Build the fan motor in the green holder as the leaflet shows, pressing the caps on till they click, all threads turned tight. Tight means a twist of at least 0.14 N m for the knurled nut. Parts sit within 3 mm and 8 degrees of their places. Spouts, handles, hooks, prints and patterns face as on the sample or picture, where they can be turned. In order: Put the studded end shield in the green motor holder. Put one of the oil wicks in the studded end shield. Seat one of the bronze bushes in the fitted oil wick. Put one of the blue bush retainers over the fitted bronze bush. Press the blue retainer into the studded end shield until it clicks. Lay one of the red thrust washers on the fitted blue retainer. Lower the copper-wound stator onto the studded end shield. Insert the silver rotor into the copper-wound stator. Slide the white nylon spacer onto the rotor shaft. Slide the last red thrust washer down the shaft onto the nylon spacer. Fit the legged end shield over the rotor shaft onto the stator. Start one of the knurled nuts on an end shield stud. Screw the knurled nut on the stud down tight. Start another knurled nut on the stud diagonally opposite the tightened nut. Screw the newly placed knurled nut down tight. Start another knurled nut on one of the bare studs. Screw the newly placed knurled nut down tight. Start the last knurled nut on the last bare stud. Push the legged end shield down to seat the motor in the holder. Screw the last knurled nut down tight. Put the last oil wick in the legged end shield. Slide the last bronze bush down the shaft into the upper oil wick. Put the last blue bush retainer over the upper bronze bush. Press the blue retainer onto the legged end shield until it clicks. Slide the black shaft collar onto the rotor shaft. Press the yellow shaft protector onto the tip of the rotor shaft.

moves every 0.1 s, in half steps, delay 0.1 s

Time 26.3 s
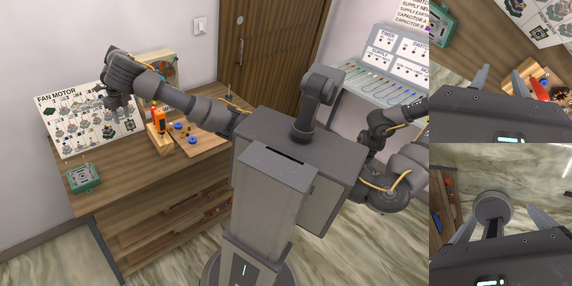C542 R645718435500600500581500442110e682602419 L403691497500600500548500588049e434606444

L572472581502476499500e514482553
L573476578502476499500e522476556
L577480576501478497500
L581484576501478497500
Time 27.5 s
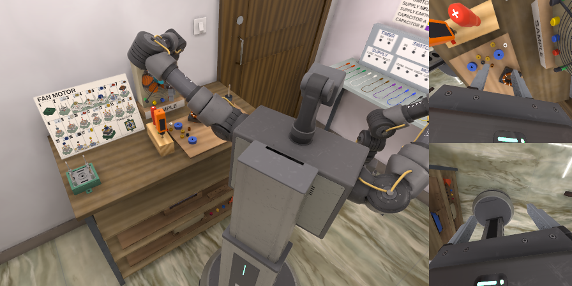C542 R645718435500600500581500442110e682602419 L457692541500600500499500600049e444607485

L587550551502478499500e536520574
L583550553502478499500e538524575
L582550554499478498500e542534578
L581550557501478497500e548532577
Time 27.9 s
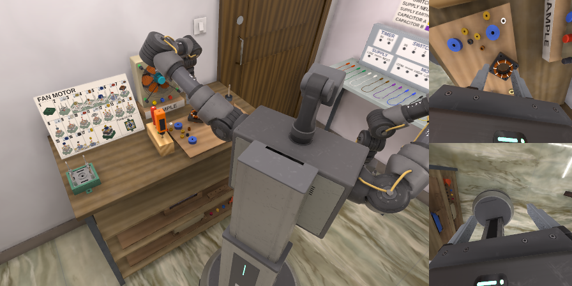C542 R645718435500600500581500442110e682602419 L473702550499600500485500599049e450611497

L581552558502478499500
L580548559502478499500
L581546561500478500500
L581546561502478499500
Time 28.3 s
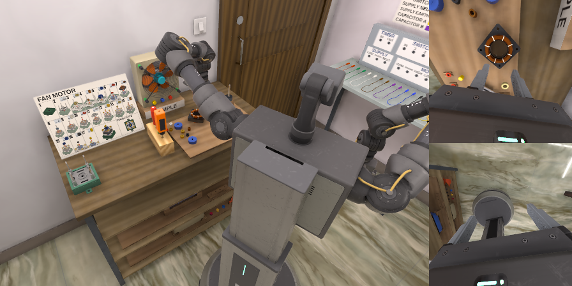C542 R645718435500600500581500442110e682602419 L489712562500600500469500595049e462616513

L577544558502482499500
L568540554502484499500
L556532546502490499500
L542526535
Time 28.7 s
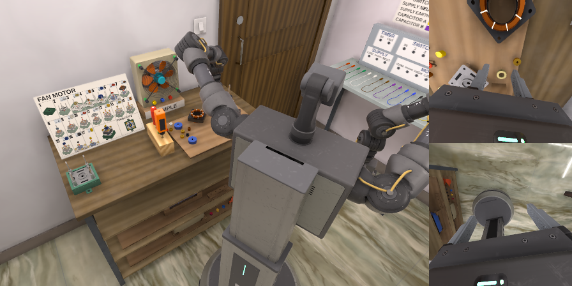C542 R645718435500600500581500442110e682602419 L507723575500600499455500589049e483622527

L527518525
L515512513
L507506505
hold
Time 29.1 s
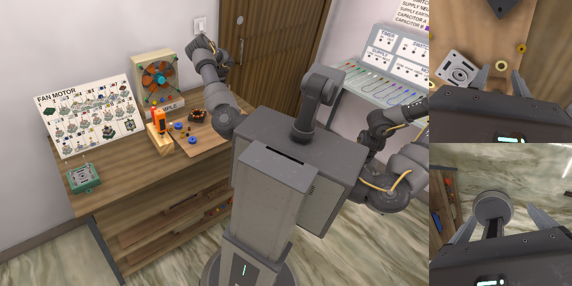C542 R645718435500600500581500442110e682602419 L512727580500600500454500589049e488624530

hold
hold
hold
L498510501
L496520502
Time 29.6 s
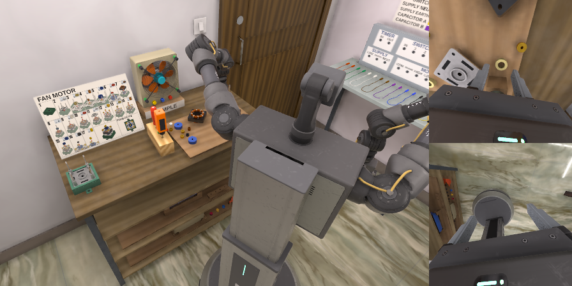C542 R645718435500600500581500442110e682602419 L512727580500600500454500589049e488624530

L496528502
L498528501
L498524501
L500516500
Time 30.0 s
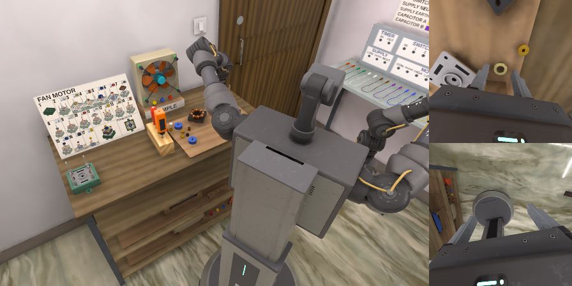C542 R645718435500600500581500442110e682602419 L511733580500600500454500589049e489628532

L500508500
hold
hold
L499500498500500500474
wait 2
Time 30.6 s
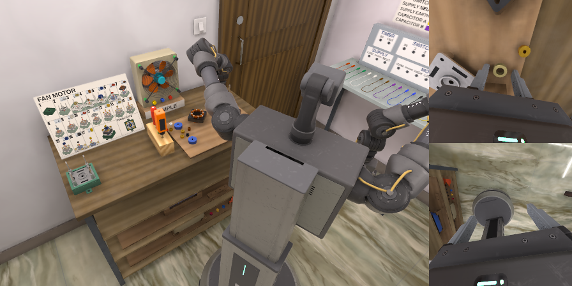C542 R645718435500600500581500442110e682602419 L511734580500600500454500589049e489629532

hold
hold
hold
hold
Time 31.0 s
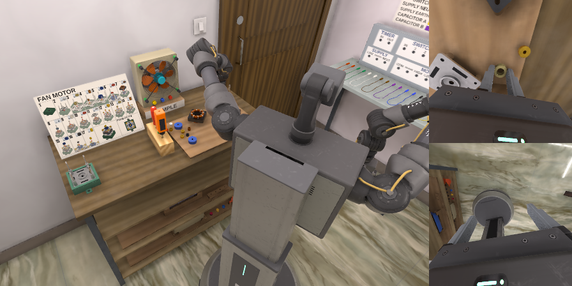C542 R645718435500600500581500442110e682602419 L511734580500600500454500589026e489629532

hold
L498488501
L495476498500502500500
L481462493500508500500
L463454489500512500500
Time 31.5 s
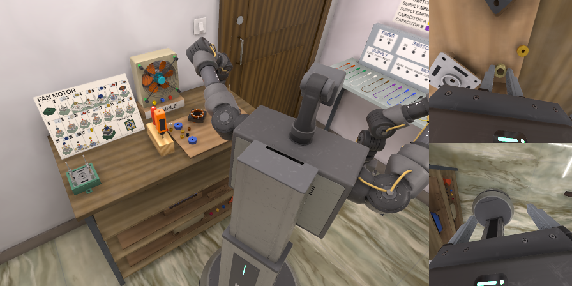C542 R645718435500600500581500442110e682602419 L510731580500600500455500590025e487626530

L440450482500516500500
L420450477500518500500
L407456469500520500500
L400462464498522501500
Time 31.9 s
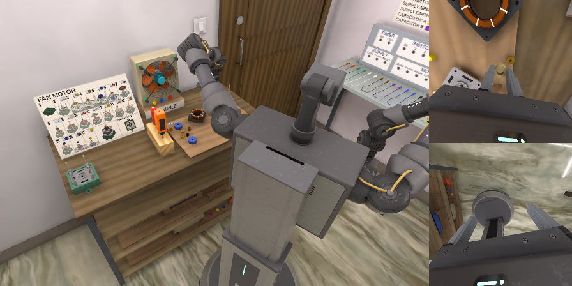C542 R645718435500600500581500442110e682602419 L497721576501600500466500594025e474620522

L400468459499522503500
L401470457501520502500
L400474455500520500500
L401476452498522501500e443486441
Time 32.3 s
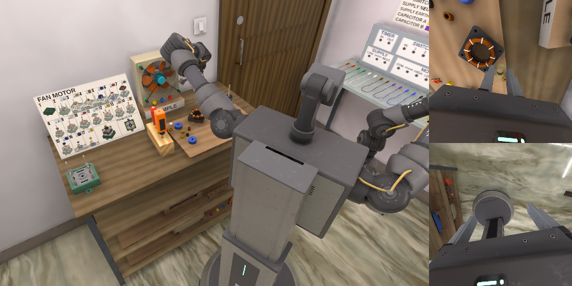C542 R645718435500600500581500442110e682602419 L479715569500600501479499598025e462618514

L401478448499522503500e452480441
L404478444499522503500e457476439
L405480441501522502500e461474439
L406482439500520500500
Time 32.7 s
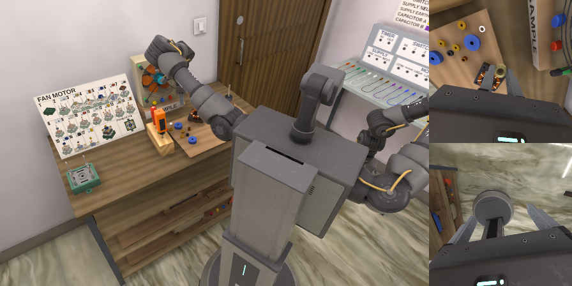C542 R645718435500600500581500442110e682602419 L459710558500600500495500600025e451615501

L407484436498520501500
L411484434499522503500
L414484433501522502500
L414486428500520500500
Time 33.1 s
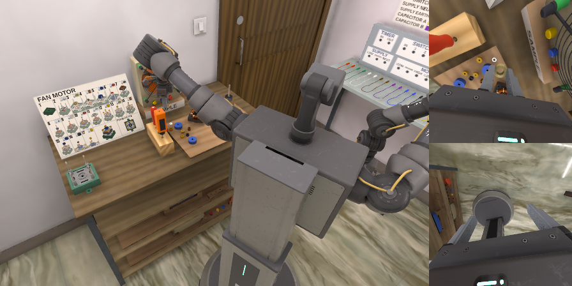C542 R645718435500600500581500442110e682602419 L440707546500600500511500599025e444609488

L414486424498520501500
L419488424499520503500
L421488420501522502500
L425488418500522500500
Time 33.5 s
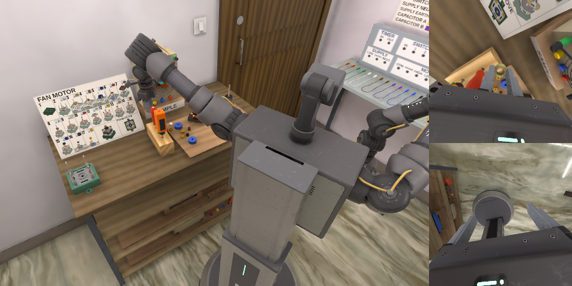C542 R645718435500600500581500442110e682602419 L422704530500600500525500597025e441604476

L426488416500522500500
L430490414498520501500
L433490412498520501500
L436490409500522500500
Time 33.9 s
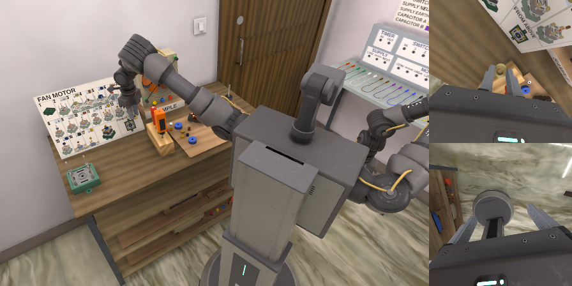C542 R645718435500600500581500442110e682602419 L407702513500600500540500592025e440601465

L440490407501522502500
L441492406501520502500
L443492405498520501500
L444492403498522501500
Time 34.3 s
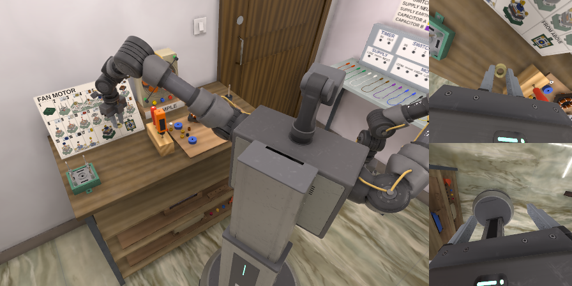C542 R645718435500600500581500442110e682602419 L392700491500600501555499583025e439599453

L447494404500522500500
L448494401500520500500
L449496400500520500500
L449502403499522503500
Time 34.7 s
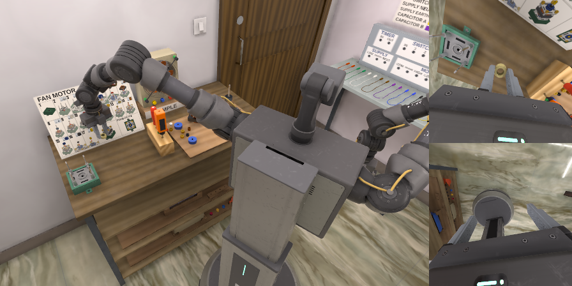C542 R645718435500600500581500442110e682602419 L382699473501600500566499575025e438600448

L448510407499520503500
L450520415498520501500
L454534431500518500500
L458550449500516500500
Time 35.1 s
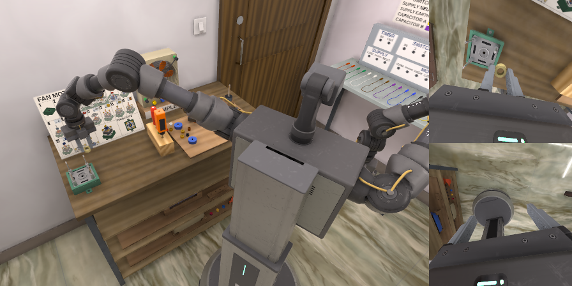C542 R645718435500600500581500442110e682602419 L372701454500600500577500564025e435605442

L466566467500514500500
L474578479498514501500
L484576490498510501500
L494564496
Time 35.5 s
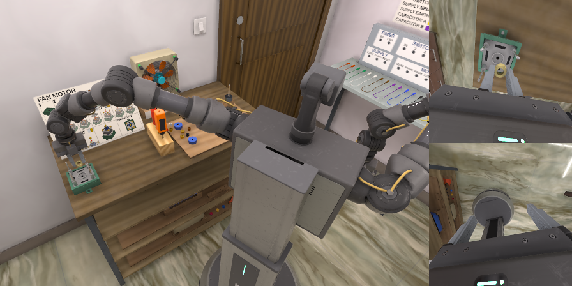C542 R645718435500600500581500442110e682602419 L364714446501600500583499555025e428617440

L497548499501502502500
L499532498
L499518498
L500508500
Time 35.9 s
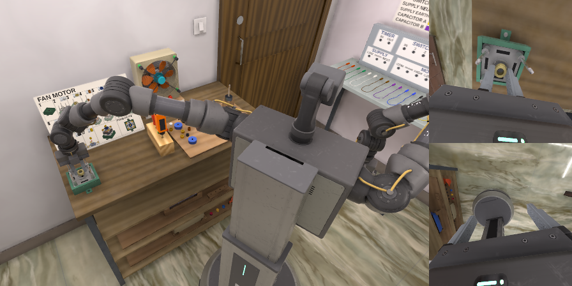C542 R645718435500600500581500442110e682602419 L363725445500600500585500553025e426625440

L500502500
hold
hold
hold
hold
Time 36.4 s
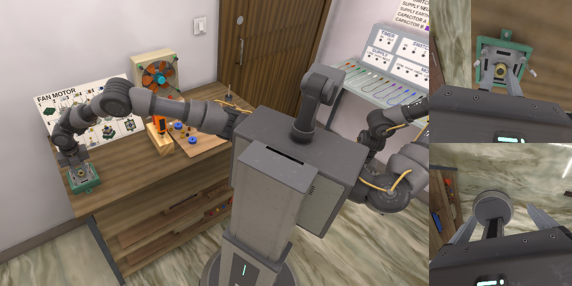C542 R645718435500600500581500442110e682602419 L363726445500600500585500553025e425626440

hold
hold
L500500500
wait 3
L500502500
L500504500
L500506500
hold
L500504500
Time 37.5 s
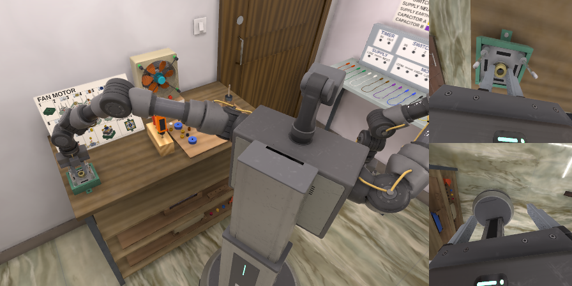C542 R645718435500600500581500442110e682602419 L363727445500600500585500553025e425627440

L502504499
L502506499
L500506500
L500510500
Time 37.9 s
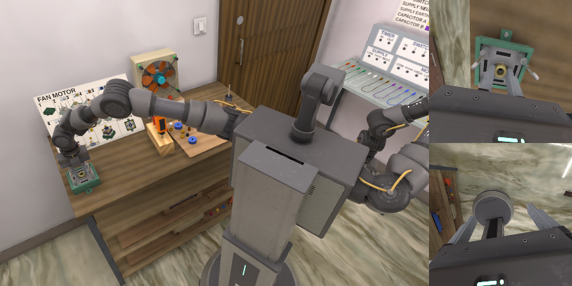C542 R645718435500600500581500442110e682602419 L363728445500600500585500553025e425627440

L500510500
L500508500e497510495
L500500500
hold
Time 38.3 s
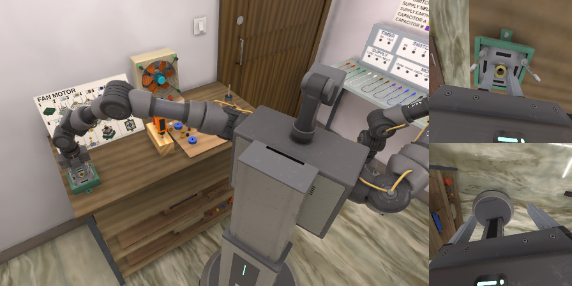C542 R645718435500600500581500442110e682602419 L363729445500600500585500553025e425628439

hold
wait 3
L500500500500500500515
hold
hold
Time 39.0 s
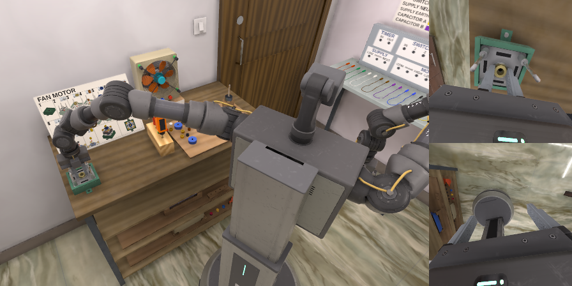C542 R645718435500600500581500442110e682602419 L363729445500600500585500553026e425628439

hold
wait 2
L500498500
L500488500
L500472500
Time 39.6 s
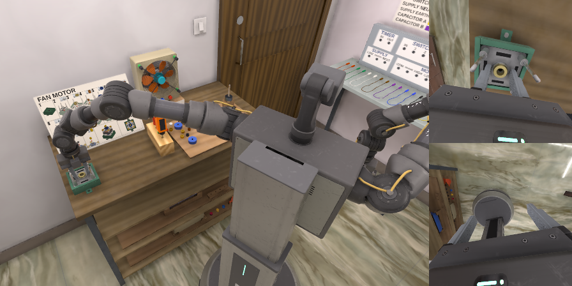C542 R645718435500600500581500442110e682602419 L363729445500600500585500553040e425628439

L503448501500504500500
L510430506500508500500
L519420517500512500500
L531420532500512500500
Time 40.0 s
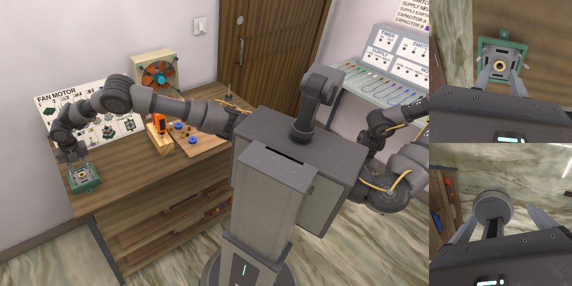C542 R645718435500600500581500442110e682602419 L364719446500600500586500551040e427621439

L545432552499514498500
L555452564499514498494
L562472579500514500500
L564484587502514499500
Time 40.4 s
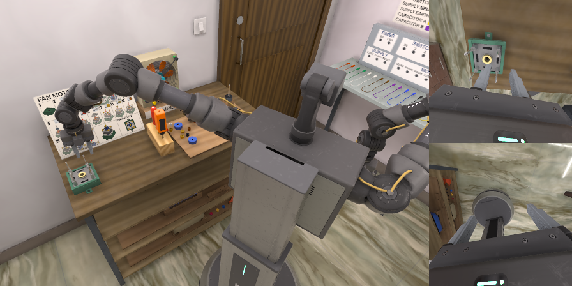C542 R645718435500600500581500442110e682602419 L372705455500600499591500542040e434606443

L562494592502514499500e519472531
L560502596502516499500e513482536
L556506597499516498500e509490542
L555508600499516498500e510494548
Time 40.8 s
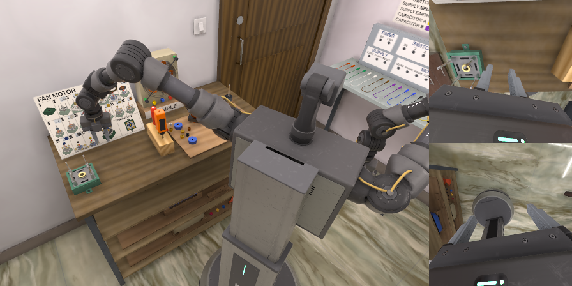C542 R645718435500600500581500442110e682602419 L385703474499600500595500532034e439599450

L551506602500514500500e510496553
L551506600502514499500e511498555
L546502600502514499500e512502557
L549502601502516499500e513506558
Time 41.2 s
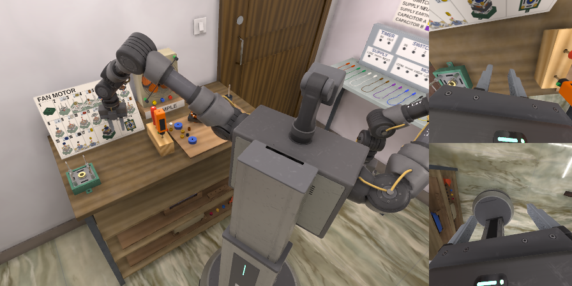C542 R645718435500600500581500442110e682602419 L396705495500600500598500522034e441598461

L551498600500516500500
L554496598500516500500
L560496593500514500500
L568496585502514499500
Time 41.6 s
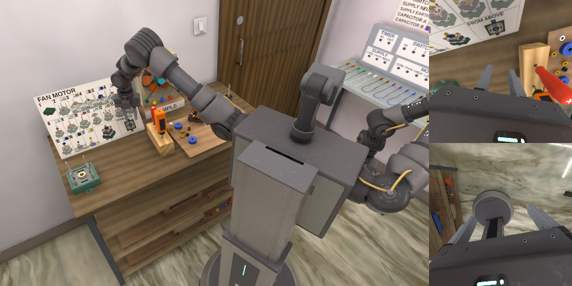C542 R645718435500600500581500442110e682602419 L407705516500600499599500511034e445598474

L580500573502514499500
L589506559502514499500
L598514542500516500500
L603520526500516500500
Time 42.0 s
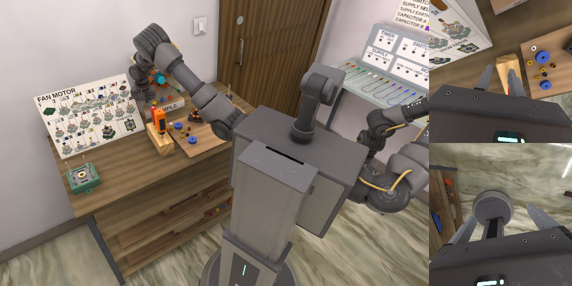C542 R645718435500600500581500442110e682602419 L425705533500600500600500499034e451598485

L606528513502514499500
L606534504502514499500
L604542499499516498500
L599544494499514498500
